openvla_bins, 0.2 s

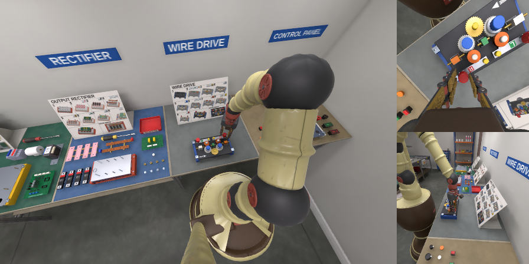R 182 14 899, 0 50 86, -95 -26 16, 34. Base. Camera 1730, 0 -51 -86

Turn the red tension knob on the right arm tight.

128 128 129 128 123 119 66 128 128 128
